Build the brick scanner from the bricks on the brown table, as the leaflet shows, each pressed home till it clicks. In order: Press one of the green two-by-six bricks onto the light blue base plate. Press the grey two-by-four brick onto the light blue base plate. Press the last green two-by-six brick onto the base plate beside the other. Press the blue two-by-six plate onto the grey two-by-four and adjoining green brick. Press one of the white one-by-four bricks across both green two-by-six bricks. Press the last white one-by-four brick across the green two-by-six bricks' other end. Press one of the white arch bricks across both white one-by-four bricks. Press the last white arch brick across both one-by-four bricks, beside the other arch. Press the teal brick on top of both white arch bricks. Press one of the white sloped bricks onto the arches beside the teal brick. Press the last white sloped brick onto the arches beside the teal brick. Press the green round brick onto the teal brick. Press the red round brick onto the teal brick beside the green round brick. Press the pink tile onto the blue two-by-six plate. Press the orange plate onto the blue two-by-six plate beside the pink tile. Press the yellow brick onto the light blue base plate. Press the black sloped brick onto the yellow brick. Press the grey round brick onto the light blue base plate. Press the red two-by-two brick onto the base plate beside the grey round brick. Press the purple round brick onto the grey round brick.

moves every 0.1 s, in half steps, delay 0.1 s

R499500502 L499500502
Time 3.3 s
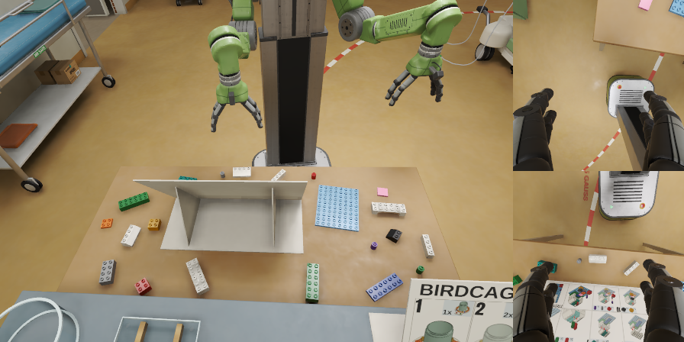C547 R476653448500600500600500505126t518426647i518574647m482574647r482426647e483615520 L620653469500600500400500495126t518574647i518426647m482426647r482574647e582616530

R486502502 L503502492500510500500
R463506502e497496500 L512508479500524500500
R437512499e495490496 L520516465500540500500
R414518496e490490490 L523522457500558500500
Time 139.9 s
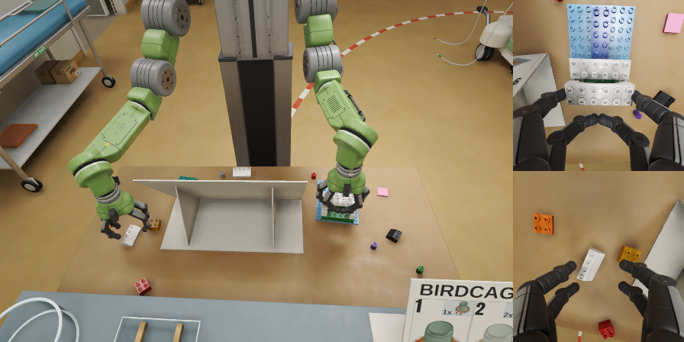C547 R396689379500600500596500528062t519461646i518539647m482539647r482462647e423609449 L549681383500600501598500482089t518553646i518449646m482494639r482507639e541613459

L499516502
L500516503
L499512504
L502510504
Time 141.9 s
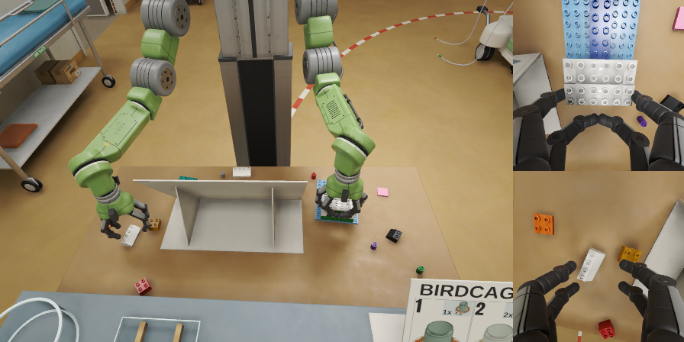C547 R396689379500600500596500528062t519461646i518539647m482539647r482462647e423609449 L549686384500600501598500482089t518553646i518448646m482494639r482507639e541614459

L500514503
L502518504
L502522504500500500500
hold
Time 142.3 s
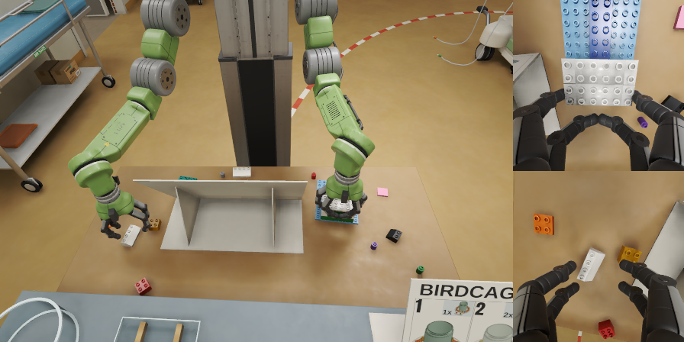C547 R396689379500600500596500528062t519461646i518539647m482539647r482462647e423609449 L549687384500600501598500482089t518552646i518448646m482494639r482507639e541614459

L500518503
L500510503
L500500503
L500498503
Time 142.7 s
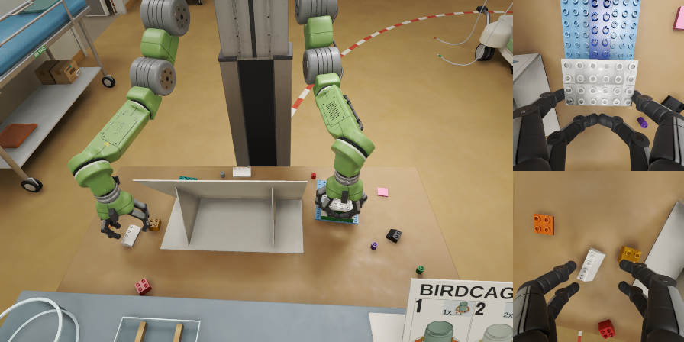C547 R396689379500600500596500528062t519461646i518539647m482539647r482462647e423609448 L549687384501600502598500482089t518552646i518448646m482494639r482507639e541614458

hold
hold
Lt500474498i500537495
Lt500491500i500513500m500501499r500499499
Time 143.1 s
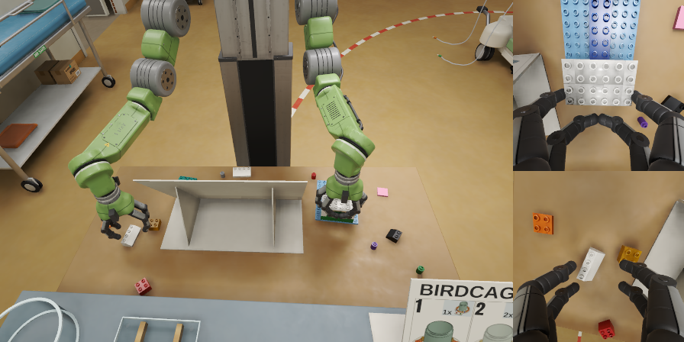C547 R396690379500600501596500528062t519461646i518539647m482539647r482462647e423609449 L549687384500600501598500482089t518552646i518448646m482494639r482507639e541615459

Lt500501500i500499500m500499500r500501500
Lt500501500
Lt500502500i500499500m500498500r500502500
Lt500502500i500499500m500497500r500503500
Lt500504500i500495500m500491502r500509502
Lt500508501i500490501m500475506r500524506
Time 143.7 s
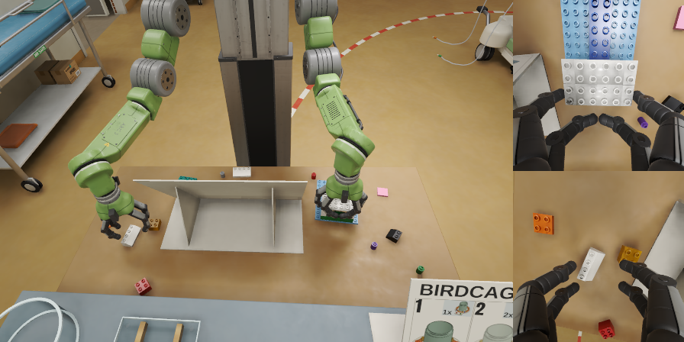C547 R396689379500600500596500528062t519461646i518539647m482539647r482462647e423609449 L549687384500600501598500482095t518556646i518445646m482491639r482509639e541615459

Lt500510501i500486501m500464507r500536507
Lt500509501i500486501m500459505r500541505
Lt500506500i500493500m500470501r500530501
Lt500502500i500500499m500483499r500517499
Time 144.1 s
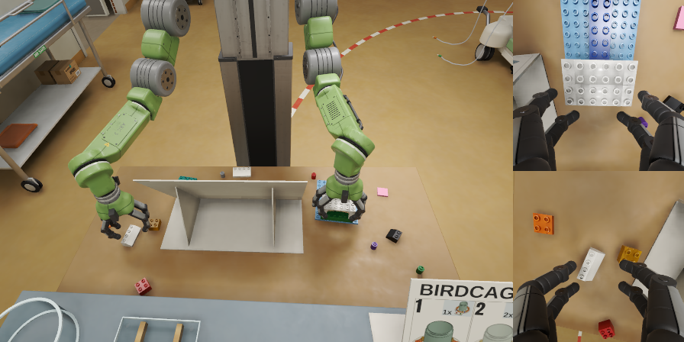C547 R396689379500600500596500528062t519461646i518539647m482539647r482462647e423609449 L549687384500600501598500482122t518567647i518429647m482456647r482544648e541615459

Lt500499500i500504500m500493499r500507499
Lt500497500i500504500
Lt500495500i500504500m500498500r500502500
L502496501t500495500i500504500
L502490501i500504500
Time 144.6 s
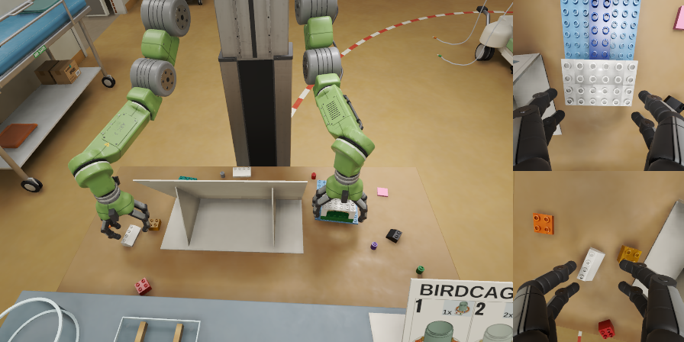C547 R396689379500600500596500528062t519461646i518539647m482539647r482462647e423609449 L549687384500600501598500482117t518565647i518432647m482439647r482561647e541615459

L500482503i500504500
L500476503
L500482503
hold
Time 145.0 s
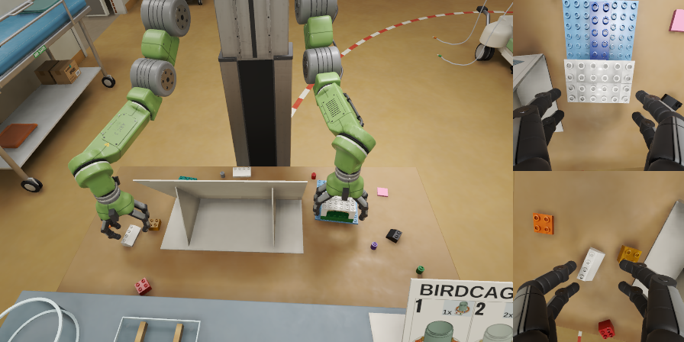C547 R396689379500600500596500528062t519461646i518539647m482539647r482462647e423609449 L549684384500600501598500482109t518562647i518437647m482438647r482562647e541614460

hold
hold
R490494523 L498478506t500496500i500505500m500505500r500495500
R477492546 L496458518500504500500t500490500i500510500m500511500r500489500
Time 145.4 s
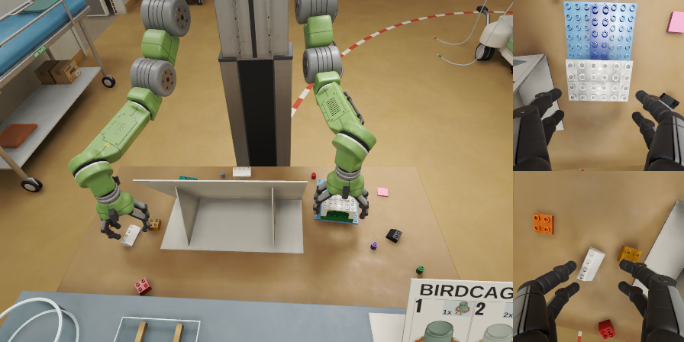C547 R396689379500600500596500528062t519461646i518539647m482539647r482462647e423609449 L549683384500600501598500482108t518562647i518438647m482438647r482562647e541614460

R463488570 L486456550500514500500t500490500i500511500m500512500r500489500
R454484586 L475470584500530500500t500492500i500511500m500512500r500489500
R446482602 L459490608500554500500t500495500i500511500m500512500r500488500
R441482611 L443504612500574500500t500495500i500511500m500510500r500489500
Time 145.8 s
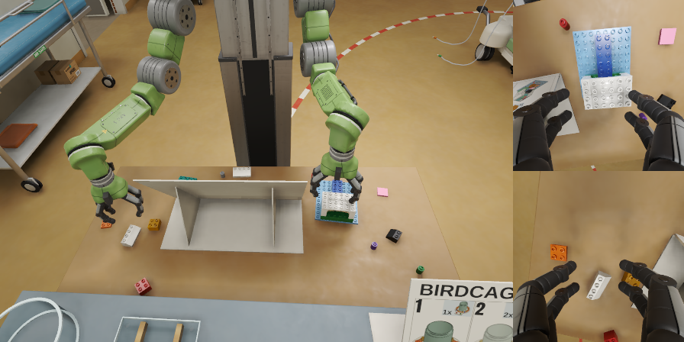C547 R388687394500600500596500528062t519461646i518539647m482539647r482462647e424613460 L545675395501600501594500467083t518551647i518451647m482452647r482548647e540614470

R439482614 L416512597500584500500t500494500i500505500m500505500r500495500
R436482615e504508534 L395512573502588501500t500492500i500505500m500503500r500496500e506486561
R437482613 L379514550502588501500t500503500i500502500m500502500r500498500
R437482613 L372514534502586501500t500496499i500513498m500513498r500487498
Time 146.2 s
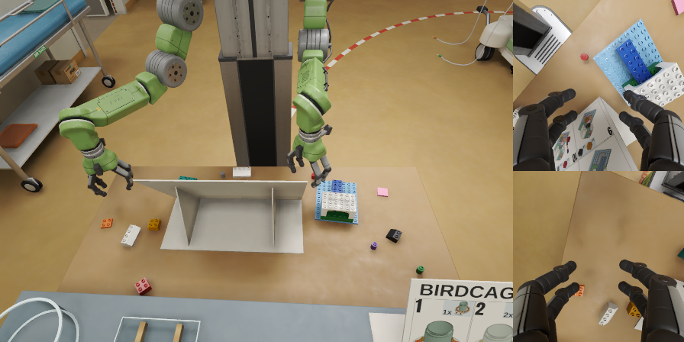C547 R374683417501600500596499527062t519461646i518539647m482539647r482462647e425617474 L526677414501600500559499419068t518543647i518459647m482460647r482540647e539613489

R439484614 L369514525502586501500t500498500i500501500m500501500r500499500
R441482608 L368510519500584503500t500496500
R448486596502500501500 L366510515502578504500t500497500
R456494580 L366510512502566504500i500498500
